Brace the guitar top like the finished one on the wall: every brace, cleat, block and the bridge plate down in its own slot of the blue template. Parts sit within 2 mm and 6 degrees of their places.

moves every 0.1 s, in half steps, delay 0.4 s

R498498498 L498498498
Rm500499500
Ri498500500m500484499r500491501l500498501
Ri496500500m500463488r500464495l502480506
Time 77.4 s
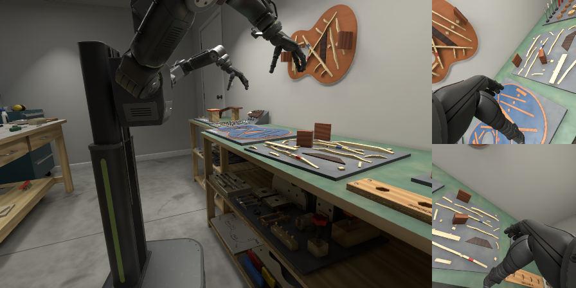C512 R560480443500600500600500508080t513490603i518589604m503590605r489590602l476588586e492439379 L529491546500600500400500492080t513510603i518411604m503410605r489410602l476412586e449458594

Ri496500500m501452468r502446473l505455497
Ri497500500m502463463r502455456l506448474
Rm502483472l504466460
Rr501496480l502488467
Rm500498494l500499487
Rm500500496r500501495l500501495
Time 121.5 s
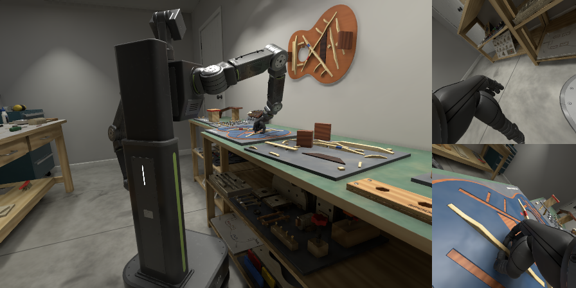C512 R562558572500600500435500576006t515525590i515550590m506537554r492536548l482535544e567460509 L391649547498600507478507403080t513510603i518411604m503410605r489410602l476412586e362544550

Rt500503500i500498500m500500507r500498506l501498506
Rt500504499i501497499m500500503r500500502l500499502
Rm500500497r500500498l500500498
Rt500503499m500500497
Rm500500497r500500498l500500498
Ri499501501
Rt500499501i499502501m500500499r500501499l500501499
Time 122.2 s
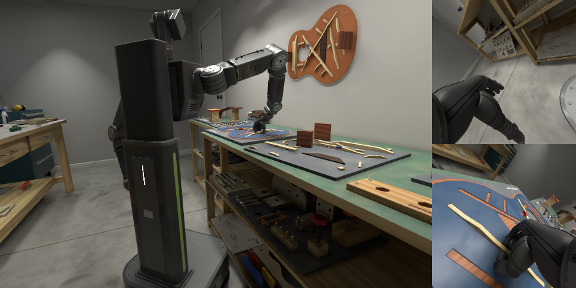C512 R562558572500600500435500576006t515525590i515551590m506537560r492534554l482533549e567460509 L391649547498600507478507403080t513510603i518411604m503410605r489410602l476412586e362544550

Rt500498501i499505502m499500505r500500502l500500502
Rt500498501i499505502
Rt500498501i499505502m500500505
Ri499504502r500500502l500500501
Rm500500502l500500501
Ri499503503m500500501r500500502l500500501
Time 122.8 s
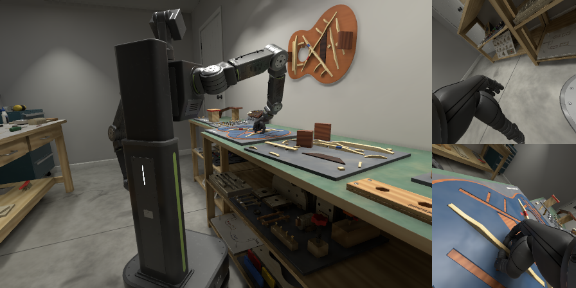C512 R562558572500600500435500576004t515527590i515551590m505536558r492534551l482534546e567460509 L391649547498600507478507403080t513510603i518411604m503410605r489410602l476412586e362544550

Rr500500502l500500501
Rl501500501
hold
hold
Rl500500501
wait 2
R500480500i499504502
R500456498
R498436500i500501500
R498430498i501498499
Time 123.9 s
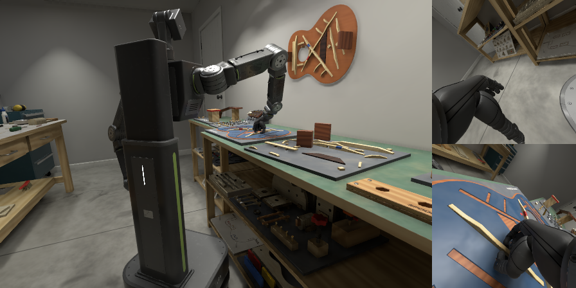C512 R562558572500600500435500576007t515525590i515553592m505536562r492534555l482533550e567460509 L391649547498600507478507403080t513510603i518411604m503410605r489410602l476412586e362544550

R498448498i501497498e493470485
hold
hold
hold
hold
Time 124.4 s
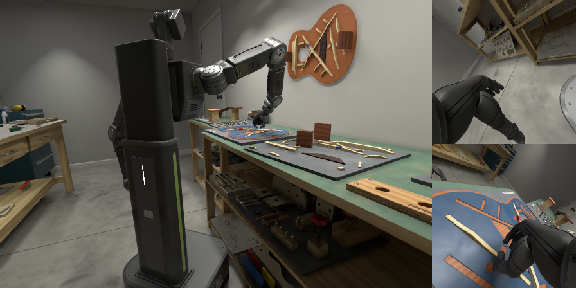C512 R562548572500600500435500576008t515525590i515556593m505536562r492534555l482533550e565453507 L391649547498600507478507403080t513510603i518411604m503410605r489410602l476412586e362544550

hold
B502504501
B508513502
B515522503
B516524503
B510516502
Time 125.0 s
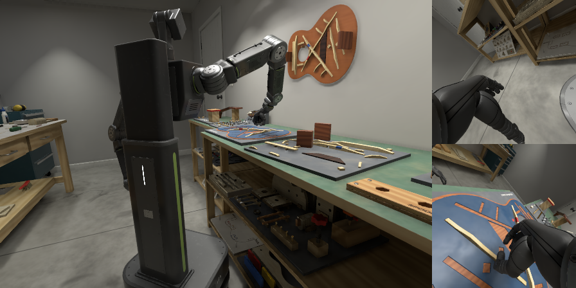C512 R562546572500600500435500576007t515525590i515554591m505536562r492534555l482533550e565452505 L391649547498600507478507403080t513510603i518411604m503410605r489410602l476412586e362544550

hold
hold
hold
hold
hold
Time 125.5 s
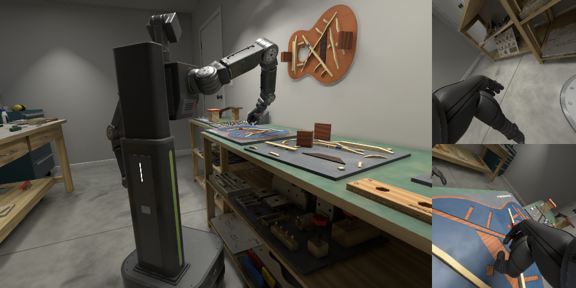C512 R555547584500600499434501575007t515525590i515554591m505536562r492534555l482533550e559452516 L384650556498600506479506402080t513510603i518411604m503410605r489410602l476412586e355544558

hold
R498498498
hold
hold
hold
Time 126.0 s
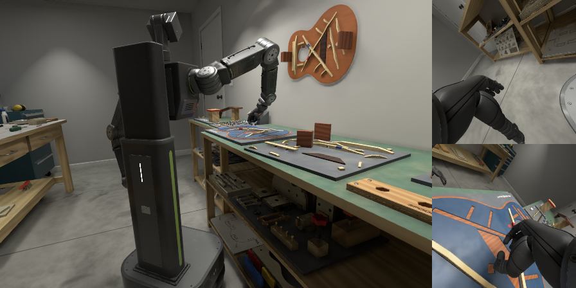C512 R556546583500600500434500575007t515525590i515554591m505536562r492534555l482533550e559452515 L385649555498600507479507402080t513510603i518411604m503410605r489410602l476412586e356544558

R510502473
R523506442500498500500
R540510403500496500500
R551514376500494500500
R558516358500492500500
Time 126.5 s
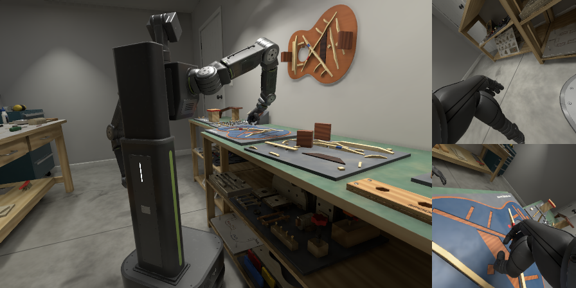C512 R556546583500600500434500575007t515525590i515554591m505536562r492534555l482533550e559452515 L385649555498600507479507402080t513510603i518411604m503410605r489410602l476412586e355544558

R561518351
R561520347498492500500
R561520347498492500500
R558518352498492500500
R556516360498494500500
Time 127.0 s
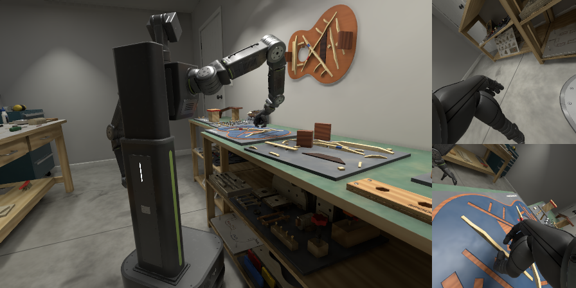C512 R564549563500600500432500574007t515525590i515554591m505536562r492534555l482533550e563452500 L385649555498600507479507402080t513510603i518411604m503410605r489410602l476412586e355544558

R549514376498494500500
R541512395
R531510418498496500500
R523506440
R513502463
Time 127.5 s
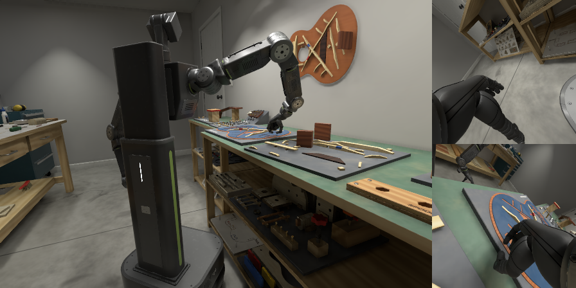C512 R577553532500600501429499570007t515525590i515554591m505536562r492534555l482533550e564455479 L385649555498600507479507402080t513510603i518411604m503410605r489410602l476412586e355544558

hold
hold
hold
hold
hold
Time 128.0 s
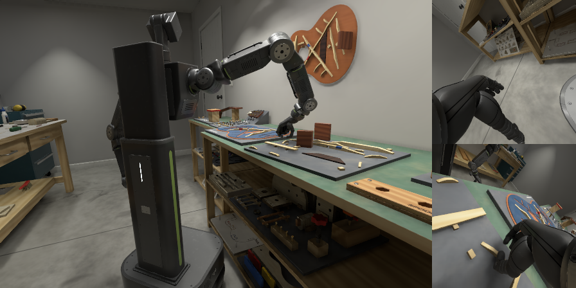C512 R584555516500600501427499568007t515525590i515554591m505536562r492534555l482533550e563457473 L385649555498600507479507402080t513510603i518411604m503410605r489410602l476412586e355544558

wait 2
R500502502500498498500
R502506502
R502510502
R500514500
R498518500
R498520500
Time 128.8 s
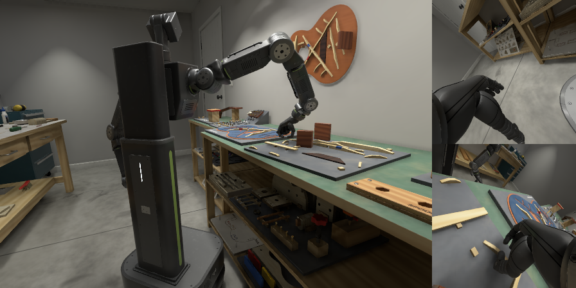C512 R584555515500600500427500568007t515525590i515554591m505536562r492534555l482533550e563457473 L385649555498600507479507402080t513510603i518411604m503410605r489410602l476412586e355544558

R498520500
R498516500
hold
hold
hold
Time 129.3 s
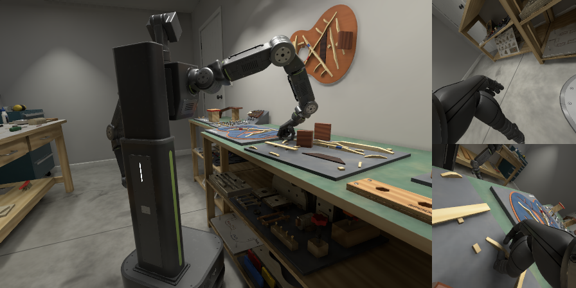C512 R585559515500600500426500568007t515525590i515554591m505536562r492534555l482533550e564460473 L385649555498600507479507402080t513510603i518411604m503410605r489410602l476412586e355544558

hold
Rt500503500i500495500
hold
Ri500495500
Rt500502500i501495500
Rt500502500i501495500
Rt500503500i501495500
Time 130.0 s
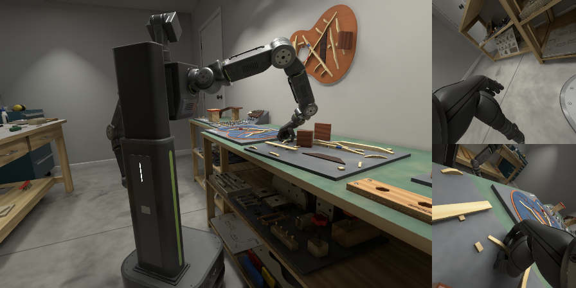C512 R585561515500600500427500568007t515526590i515553592m505536562r492534555l482533550e564462473 L385649555498600507479507402080t513510603i518411604m503410605r489410602l476412586e355544558

Rt499504500i500497500
Rt500501499i500498499
Rt500503497i500496497m500500498r500500497l500500498
Ri501496497m500500497
Rt501505498i501495498l501500498
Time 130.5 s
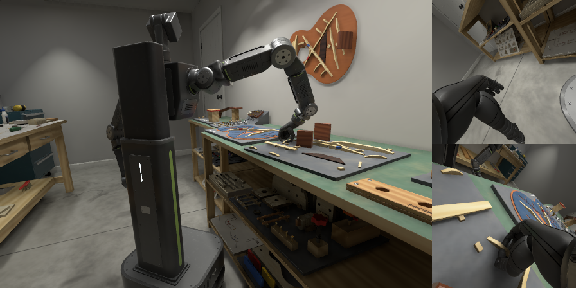C512 R585560515500600500427500568000t515529591i516546592m505536562r492534555l482533550e564462473 L385649555498600507479507402080t513510603i518411604m503410605r489410602l476412586e355544558

Rm500500497r500500498l501500498
Rm500500497r500500498
Rr500500498l500500498
hold
Ri501495497m500500497r500500498l500500498
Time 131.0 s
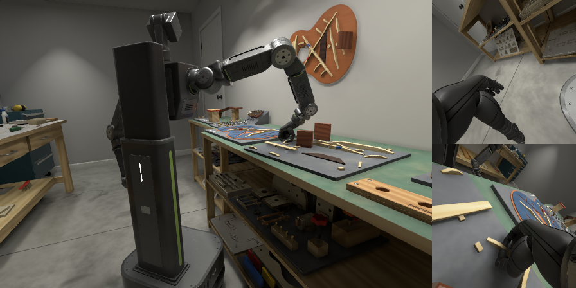C512 R585560515501600500427500568000t515529590i516545592m505536560r492534553l482533548e564462473 L385649555498600507479507402080t513510603i518411604m503410605r489410602l476412586e355544558

R498496498
R498478500
R493458507500504500500
R471452540500520500500m500501499r500501499l500501499
R444458576500540500500
R423470608500556500500
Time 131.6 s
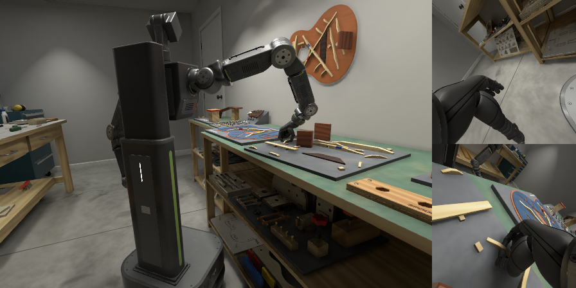C512 R585560515501600500427500568000t515529590i516545592m506537555r492534550l482533545e564462473 L385649555498600507479507402080t513510603i518411604m503410605r489410602l476412586e355544558

R411482625500564500500
R405492633502568500500
R402496634502570500500
R402498634502572500500
R402496634502572500500
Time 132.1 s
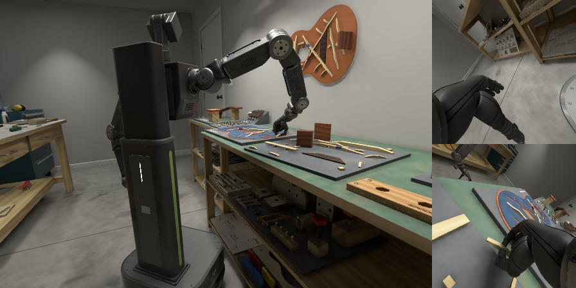C512 R578553526501600500440501580000t515529590i516545592m505537554r492535548l482534544e561452474 L385649555498600507479507402080t513510603i518411604m503410605r489410602l476412586e355544558

R402498634502572500500
R402498634502572500500
R405500629504570500500
R410502621504564500500
R419508606504556500500
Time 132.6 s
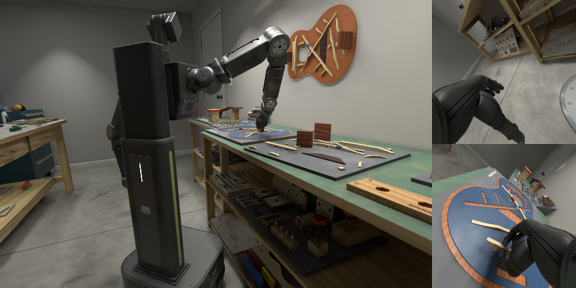C512 R558552555501600499487501599000t515530590i516545592m505538554r492535548l482534544e562449487 L385649555498600507479507402080t513510603i518411604m503410605r489410602l476412586e355544558

R432514589504546500500
R451524560504532500500
R469528536504520500500
R485524515
R496512506
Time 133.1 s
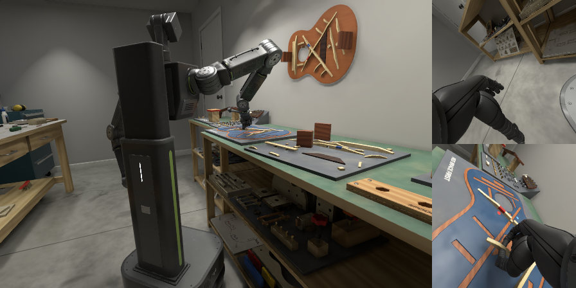C512 R540552581501600498535501594000t515530590i516545592m505538554r492535548l482534544e561456515 L385649555498600507479507402080t513510603i518411604m503410605r489410602l476412586e355544558

hold
hold
hold
hold
hold
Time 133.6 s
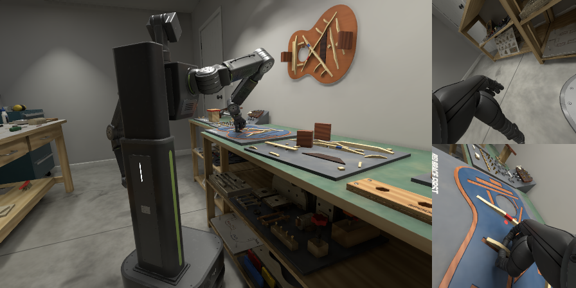C512 R533557590501600500549500587000t515530590i516545592m505538554r492535548l482534544e557461528 L385649555498600507479507402080t513510603i518411604m503410605r489410602l476412586e355544558

hold
hold
hold
R500498496
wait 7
R494498500500500502500
R490500501
hold
R494504500
R498506498
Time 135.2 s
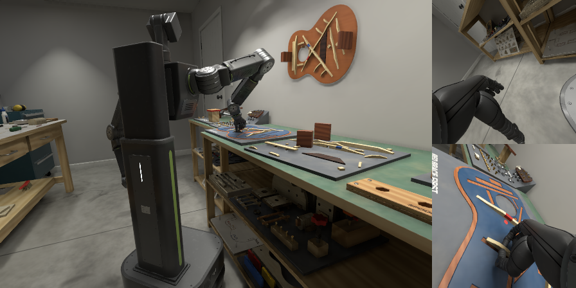C512 R533557590501600500549500587000t515529590i516545592m505538554r492535548l482534544e557461528 L385649555498600507479507402080t513510603i518411604m503410605r489410602l476412586e355544558

R498506498
R500504498
Rt502504499r499501500
hold
hold
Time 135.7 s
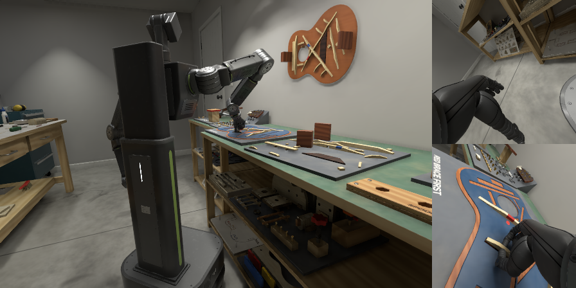C512 R532558590500600500549500587000t515529590i516545592m505538554r492535548l482534544e557462528 L385649555498600507479507402080t513510603i518411604m503410605r489410602l476412586e355544558

hold
hold
hold
hold
hold
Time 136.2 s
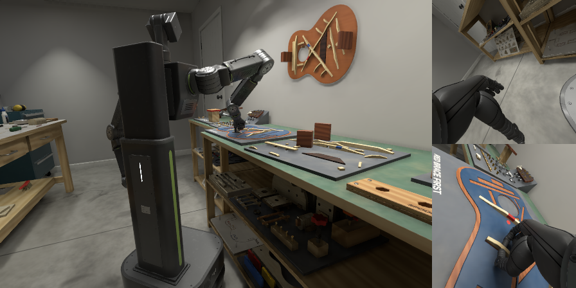C512 R532558590500600500549500587000t516529591i516545592m505538554r491535548l482534544e557462529 L385649555498600507479507402080t513510603i518411604m503410605r489410602l476412586e355544558

hold
R500500498500492500500
R500500498500486500500
hold
R500500498500492500500
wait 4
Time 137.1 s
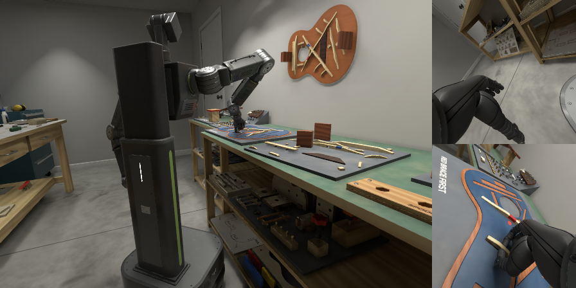C512 R532558590500600500544500590000t516529591i516545592m505538554r491536548l482534544e557462528 L385649555498600507479507402080t513510603i518411604m503410605r489410602l476412586e355544558

hold
hold
R500498500
R500494500
R500494500500494500500e496490502
R500496498500490500500
R500498498500490500500
Rt500505498
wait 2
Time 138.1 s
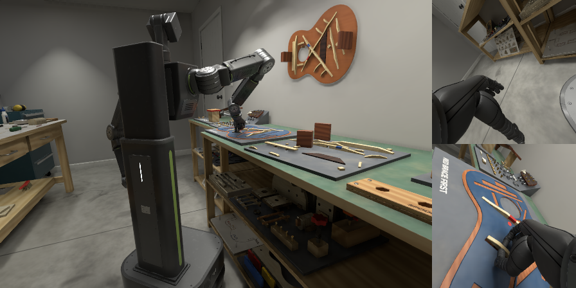C512 R532558590500600500542500591000t516529591i516545592m505538554r491536548l482534544e557461527 L385649555498600507479507402080t513510603i518411604m503410605r489410602l476412586e355544558

hold
hold
hold
hold
hold
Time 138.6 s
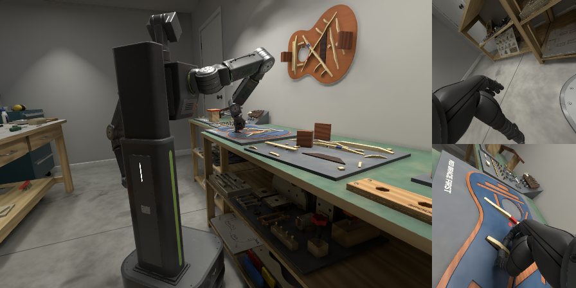C512 R532558590500600500538500593000t516529591i516545592m505538554r491536548l482534544e557460527 L385649555498600507479507402080t513510603i518411604m503410605r489410602l476412586e356544558

hold
R500498498500502498500
R498498498500504498500
R498502498
R498504498
R500504498
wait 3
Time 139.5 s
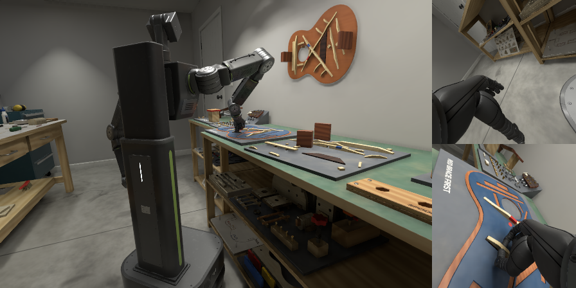C512 R532558590501600500539500592000t516529591i516545592m505538554r491536548l482534544e557460528 L385649555498600507479507402080t513510603i518411604m503410605r489410602l476412586e356544558

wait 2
Rt500502499i500498499
Rt500501500i500499500
Rt500499500i500501500
Rt500498500i500502500
Rt500497500i500503500
Rt500497500i500503500
Rt500495500i499508500m500499503r500499502l500499502
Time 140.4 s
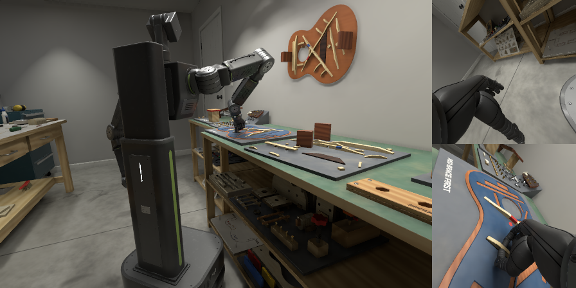C512 R532558590501600500539500592000t516529591i516545592m505538554r491536548l482534544e557461528 L385649555498600507479507402080t513510603i518411604m503410605r489410602l476412586e356544558

Rt499495500i498508500m500499506r500499504l500499503
Ri498508500m500499506
Rt499499500m500500505r500500503
Ri500501500m500500504r500499504l501500504
Rt500504499i501496499m500500501r500499502l501500502
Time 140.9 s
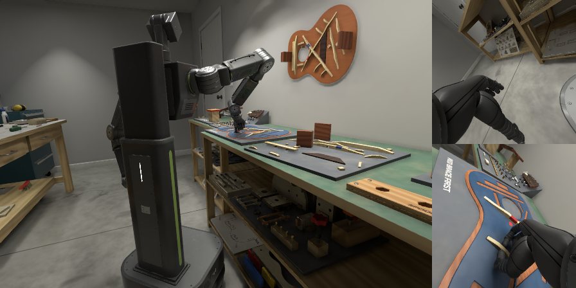C512 R532558590501600500539500592005t516526590i516549591m505537554r491535549l482534544e557461528 L385649555498600507479507402080t513510603i518411604m503410605r489410602l476412586e356544558

Rt500504499i501494499m500500498r500500499l501500499
Rt500504499
Rm500500497
Rt500499501i499502502m500500503r500500503l500500503
Ri500501501r500500503
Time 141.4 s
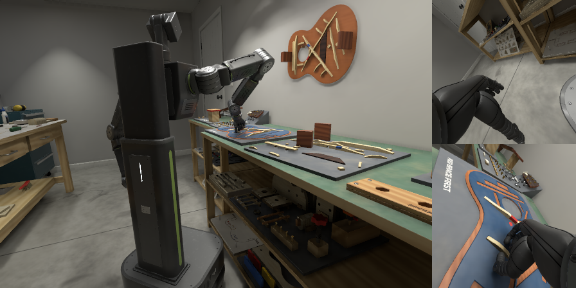C512 R532558590501600500539500592010t515523590i515555591m506536562r491534555l482533549e557461528 L385649555498600507479507402080t513510603i518411604m503410605r489410602l476412586e356544558

Rt500499501i499503501m500500502r500500502
Rm500501501r500500501l500500501
hold
Ri500501501
hold
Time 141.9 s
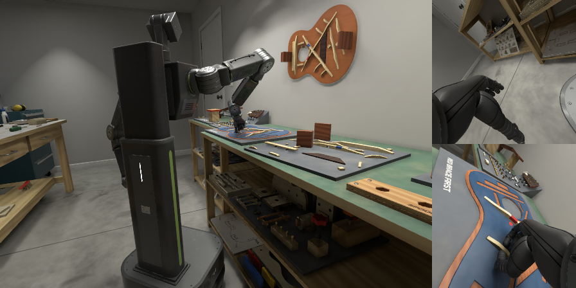C512 R532558590501600500539500592005t515526590i515551591m506536561r492534555l482533549e557461528 L385649555498600507479507402080t513510603i518411604m503410605r489410602l476412586e356544558

Ri500501501
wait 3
Ri499501501
hold
hold
R500478498t500499500i499502501
R500454498i499503501
R500434498i500501500e503464466
R498432498e505470464
R498450498i500499499
hold
R500490500
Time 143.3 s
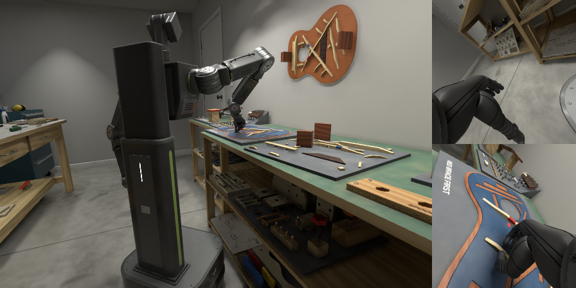C512 R532555590501600500539500592008t515525590i514554592m506537562r492534556l482533550e557459527 L385649555498600507479507402080t513510603i518411604m503410605r489410602l476412586e356544558

hold
hold
hold
B499499500
B494494500
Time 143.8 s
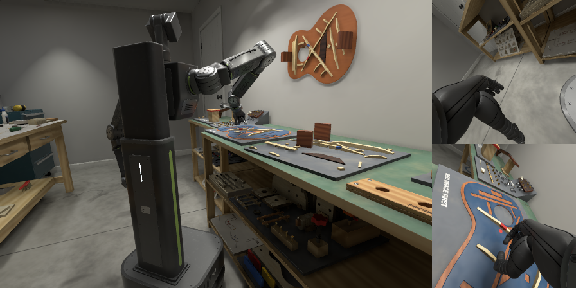C512 R532546590501600500540500592008t515525591i515554592m506537562r492534556l482533550e558454522 L385649555498600507479507402080t513510603i518411604m503410605r489410602l476412586e355544558

B488488500
B481481500
B475475500
B470470501
B465466501
B461462500
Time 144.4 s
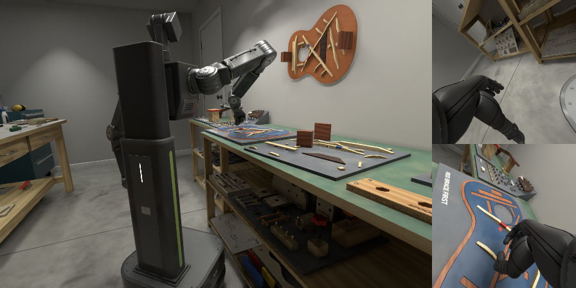C512 R533546587501600499539500592008t515525591i515554592m506537562r492534556l482533550e559454518 L386650552498600507479506402080t513510603i518411604m503410605r489410602l476412586e357544555

B457458500
B454455500
B452453501
B452452501
B451452500
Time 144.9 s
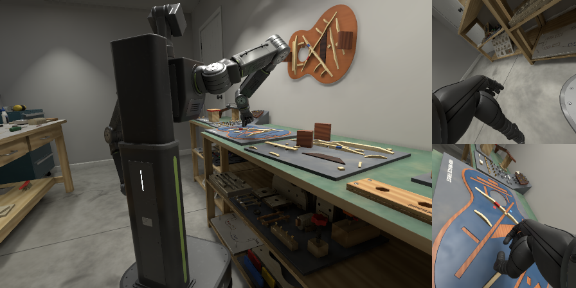C512 R541546564501600499539500592008t515525591i515554592m506537562r492534556l482533550e568454495 L394650529498600507479507402080t513510603i518411604m503410605r489410602l476412586e365544532

B452453500
B453454501
B456456501
B459460500
B463464500
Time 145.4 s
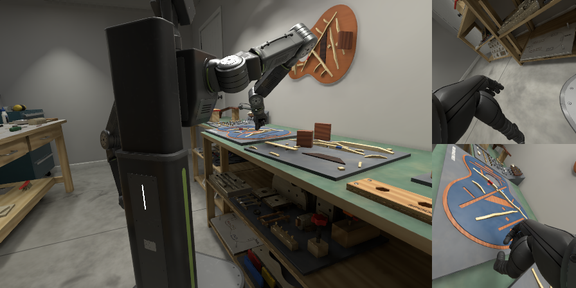C512 R555546529501600500539500592008t515525591i515554592m506537562r492534556l482533550e581454461 L408649494498600507480507402080t513510603i518411604m503410605r489410602l476412586e378544497

B467468500
B472472500
B478478500
B484484500
B491491500
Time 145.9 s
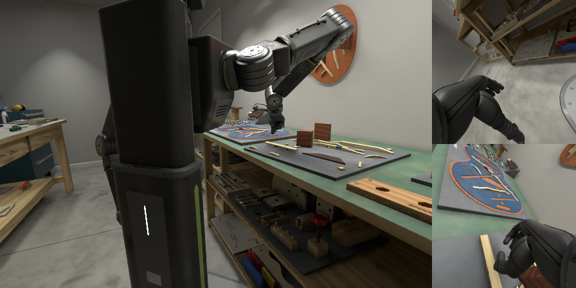C512 R567546498500600500539500592008t515525591i515554592m506537562r492534556l482533550e592454430 L419649463498600507480507402080t513510603i518411604m503410605r489410602l476412586e390544466

R496500504500500500500 B497497500
hold
R498500502
hold
hold
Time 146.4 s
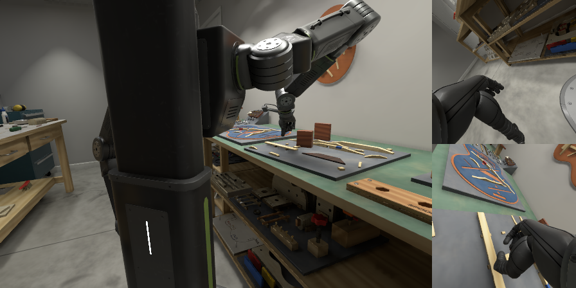C512 R572546484500600500539500592008t515525591i515554592m506537562r492534556l482533550e598454416 L425649448498600508480507402080t513510603i518411604m503410605r489410602l476412586e396544451

R516500475500488500500
R532504453500472500500
R553506422500454500500
R567508397500442500500
R574510382500432500500
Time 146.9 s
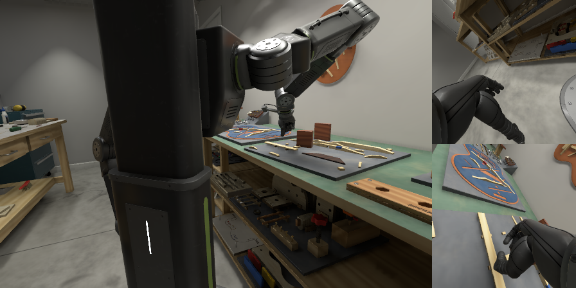C512 R572546484500600500539500592008t515525591i515554592m506537562r492534556l482533550e598454416 L425649449498600507480507402080t513510603i518411604m503410605r489410602l476412586e396544452

R577512376500428500500
R581510376500426500500
R585508373498426500500
R587506371498424500500e478456480
R587508369496426500500
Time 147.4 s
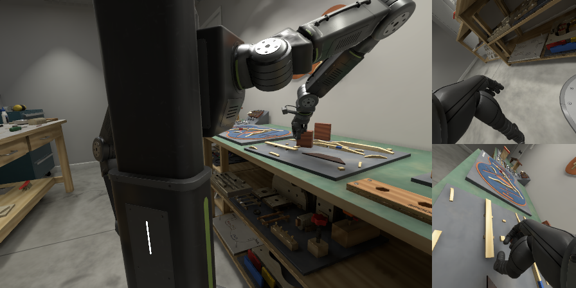C512 R583548468501600500507500600008t515525591i515554592m506537562r492534556l482533550e604454394 L425649449498600507480507402080t513510603i518411604m503410605r489410602l476412586e396544451

R583510372496428500500
R576510382496434500500
R567510399496442500500
R555510416496452498500
R541514439496466498500
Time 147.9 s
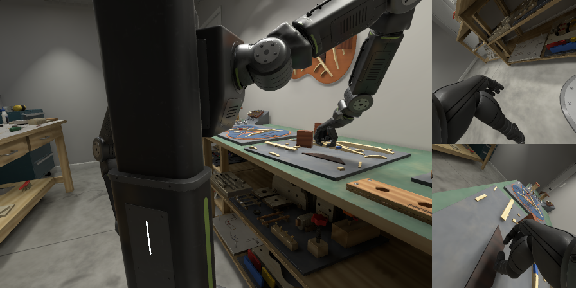C512 R600550443500600502454499589008t515525591i515554592m506537562r492534556l482533550e601446383 L425649449498600507480507402080t513510603i518411604m503410605r489410602l476412586e396544451

R528516458496476498500
R516512477
hold
hold
R498498498500500500500
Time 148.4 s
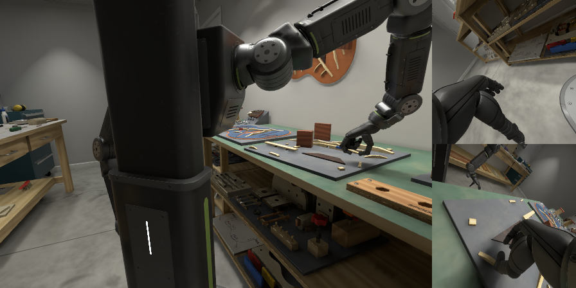C512 R613553422500600501423499563008t515525591i515554592m506537562r492534556l482533550e602449380 L425649449498600507480507402080t513510603i518411604m503410605r489410602l476412586e396544451

hold
R498498500
hold
hold
hold
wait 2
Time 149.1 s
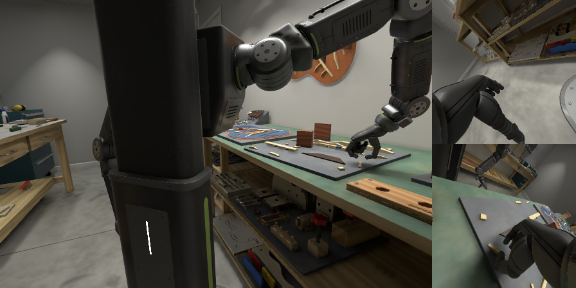C512 R615555419500600500419500559008t515525591i515554592m506537562r492534556l482533550e603451380 L425649449498600507480507402080t513510603i518411604m503410605r489410602l476412586e396544451

hold
R498498500
R498498502
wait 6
R498502500
R500506500500502500500
R500512500
R500516500
R498520500
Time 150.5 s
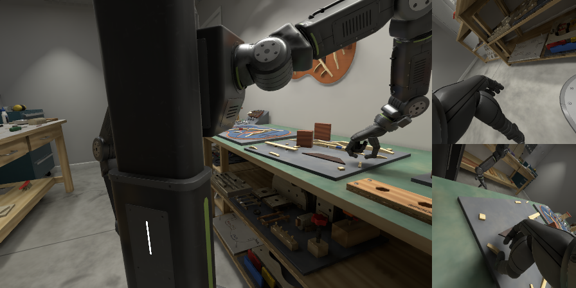C512 R615555420500600500419500559008t515525591i515554592m506537562r492534556l482533550e603451381 L425649449498600507480507402080t513510603i518411604m503410605r489410602l476412586e396544451

R498522500
R498520500
R498516498
hold
hold
